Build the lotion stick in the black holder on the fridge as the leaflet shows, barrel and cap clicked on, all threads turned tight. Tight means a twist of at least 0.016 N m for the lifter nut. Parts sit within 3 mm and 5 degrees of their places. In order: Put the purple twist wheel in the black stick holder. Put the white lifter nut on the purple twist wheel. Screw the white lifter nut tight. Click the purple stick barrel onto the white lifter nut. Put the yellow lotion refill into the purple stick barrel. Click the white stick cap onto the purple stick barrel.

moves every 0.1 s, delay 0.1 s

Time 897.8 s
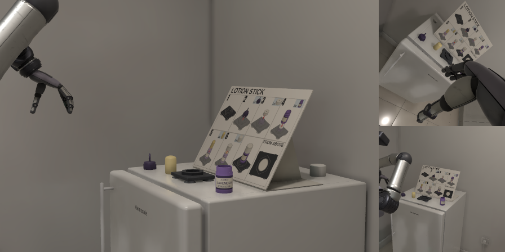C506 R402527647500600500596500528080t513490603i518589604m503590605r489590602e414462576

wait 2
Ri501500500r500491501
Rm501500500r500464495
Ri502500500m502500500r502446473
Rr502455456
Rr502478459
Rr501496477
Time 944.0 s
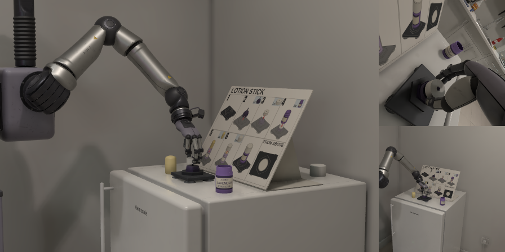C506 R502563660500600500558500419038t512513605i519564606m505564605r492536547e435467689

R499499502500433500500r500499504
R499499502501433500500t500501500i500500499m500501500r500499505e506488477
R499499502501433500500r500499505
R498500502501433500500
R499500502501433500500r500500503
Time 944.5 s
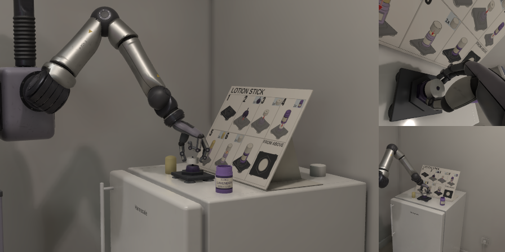C506 R502563660500600499600501504038t512514605i519565605m505565605r492534554e437462679

R499499501501433500500
R499499501501433500500
R499499500500433500500
R499500500500433500500
R499500500500433501500
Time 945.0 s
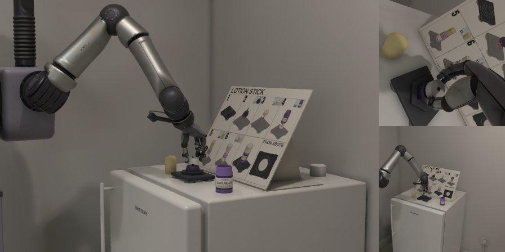C506 R502563661501600500552500585038t513514605i519565605m505565605r492534555e448465661

R498500499500433501500
R498500499500433501500
R498499499500433501500
R498499499500433501500
R498499499500434500500
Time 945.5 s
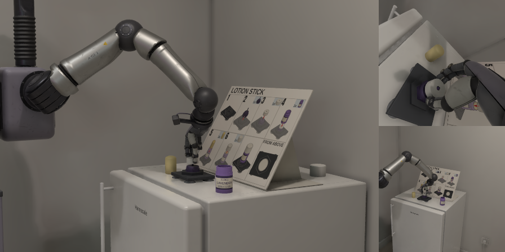C506 R502563661500600500457500590038t512514605i519565605m505565605r492534555e458477660

R498499500500437500500
R499499501500455500500
hold
hold
hold
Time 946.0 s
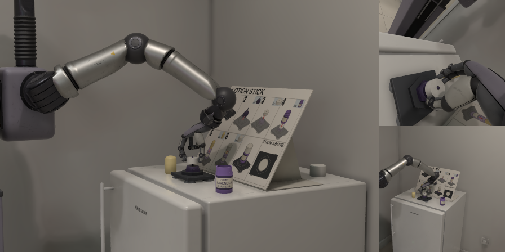C506 R502563661500600500414500551038t512514605i519565605m505565605r492534555e461484664

hold
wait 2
R499499500500502500500t500504500i500497500m500496500
R499499500500504500500t500505500i500496500m500495500
R499499500500509500500t500505500
R499500500500516500500t500499500i501496500m500495500
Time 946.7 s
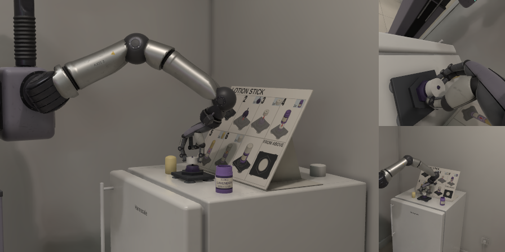C506 R502563661500600500416500554032t513517605i519562605m505561605r492534555e461483664

R499500501500533500500t500499500m501500500
R499501501500549499500t500503499i500501500m500499499
R499501500500561499500t501510498i499500500m500499499r500500499
R499501500500566500500t501514498i499498500m500495499r500500497e483472493
R499500500500567500500i499496500m500495499
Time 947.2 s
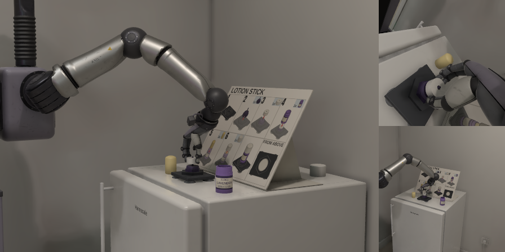C506 R502564661500600500460500592030t513517604i520561605m505561605r492534555e457476661

R499500501500568500500t501511498i500495499m500494498
R499500501500567500500m500494498r500500498
R499500501500567500500r500500498e475475511
R499500500500567500500t501512498m500495499r500500498
R499500500500567500500
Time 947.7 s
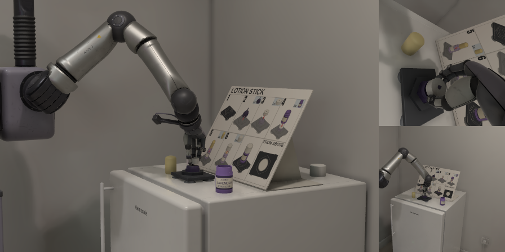C506 R502564661500600500555500584029t512518604i520560605m505560605r492534551e447465664

R499500500500567500500r500500498
R499500500499567500500
R499500501499567500500
R499500501499567500500r500501498
R499500501500567499500
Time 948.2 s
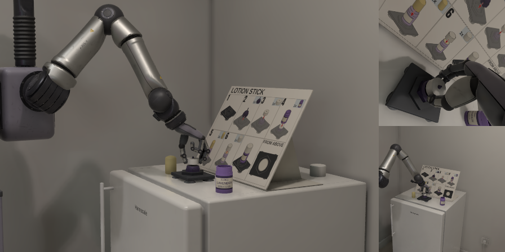C506 R502564660499600500600501501029t513518605i520560605m505560605r492534549e437463680

R499500501500567499500
R499501501499567499500e497516526
R499501501499568500500r500501499
R499501501499568500500
R499501501500568500500
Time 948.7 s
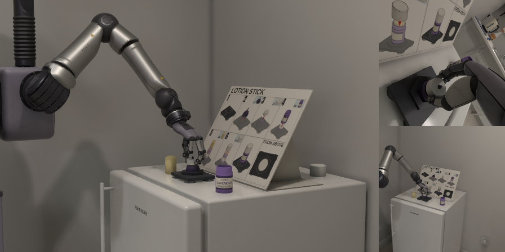C506 R502565660500600500555500417029t513518605i520560605m506560605r492536547e436469691

R499501501500567500500
R499500501500563500500
R499500501500545500500
hold
hold
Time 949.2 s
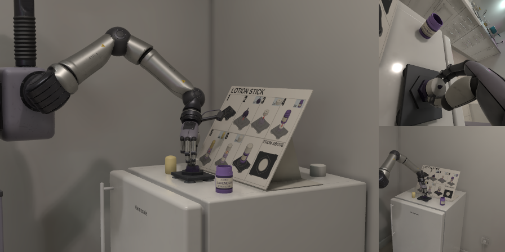C506 R502565660500600500473500404029t513518605i520560605m505560605r492536547e445479691

hold
hold
hold
hold
R499498500500498500500t500506499i500498500m500497499
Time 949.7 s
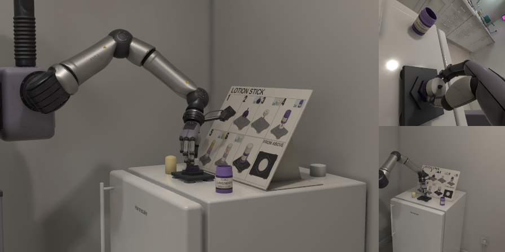C506 R502565660500600500470500405029t513518605i520560605m505560605r492536547e446479691

R499498500500496500500t500501500i500500501m500499500
R499498500500490500500t500498500i500502500m500502500
R499498500499482500500t500497500i500503500m500503500
R499498500500466500500t500497500m500503500e484484503
R500498500500450500500
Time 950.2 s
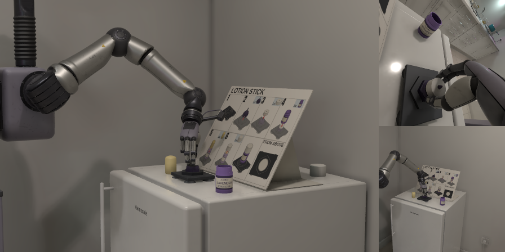C506 R502565660500600500489500401035t513515605i520563605m506563605r492536547e443476692

R499499500500439500500
R499499501500434500500t500499500m500501500r500499502
R499499501500433500500r500499504
R499499502500433500500r500499504
R499499502500433500500r500499504
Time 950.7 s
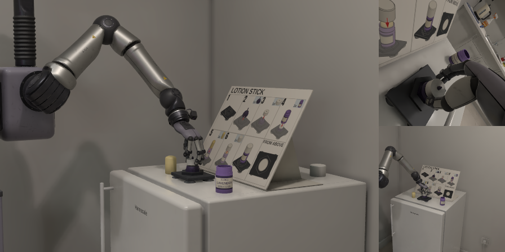C506 R502565660499600499573500432037t513514605i520564605m506565605r492535550e435467690

R499499502500433500500r500499504e506487473
R499499502501433500500r500499504
R498499502501433500500e520491454
R498499502501433500500
R499499501501433500500r500500501e524500449
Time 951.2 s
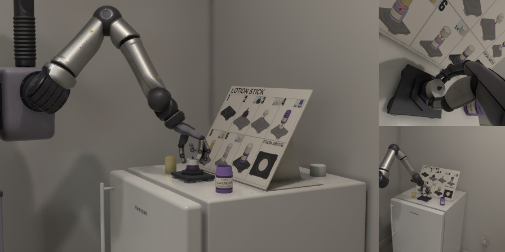C506 R502565661500600499597501523037t513514605i520564605m506565605r492534555e440462674

R499499501501433500500
R499500500501433500500
R499500499500433501500
R498500499500433501500
R498500499500433501500
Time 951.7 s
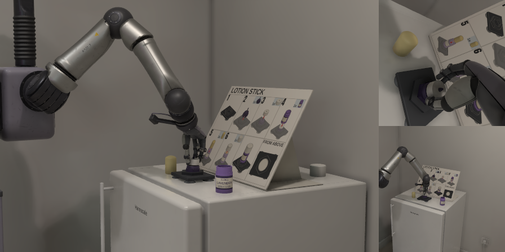C506 R502564661501600500534500594038t513514605i520564605m506565605r492534555e450468661

R498500499500433501500
R498499499500433500500
R498499499500433500500e519529502
R498499500500433500500
R499499500499437501500
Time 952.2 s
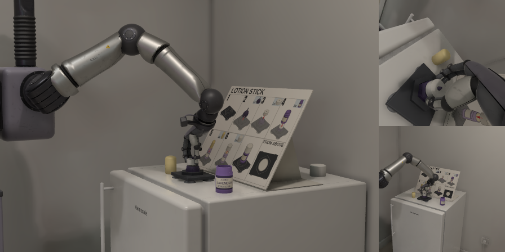C506 R501565660501600500440500580038t513514605i520564605m506565605r492534555e459480661

R499499500499455501500
hold
R499499501500492500500
hold
hold
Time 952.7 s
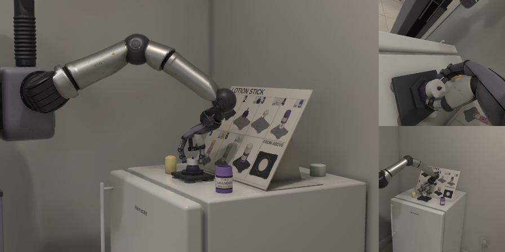C506 R502565660500600500414500551038t513514605i520564605m506565605r492534555e461484664

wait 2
R498499500500502500500t500505500i500496500m500496500
R499499500500505500500t500506500i500495500m500495500
R499499500501510500500i500495500m500495500
R499500500500516499500t500500499i500495500m500495500
R499500500500532499500t500502500i499499500m500499500
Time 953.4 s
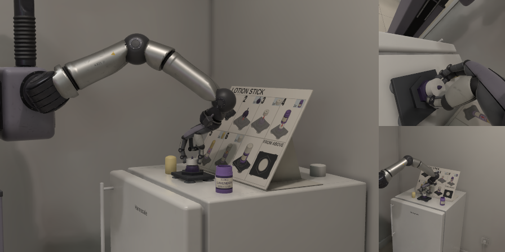C506 R502565660500600500418500557031t512517605i521560606m506561605r492534555e461483663

R499500501500549500500t501508498i499498499m500498499r500500499
R499501500500562500500t501511498i499498499r500500497
R499501500501567500500i500496499m500497499
R499501501500568500500
R499500501500568500500t501508499r500500498e478471502
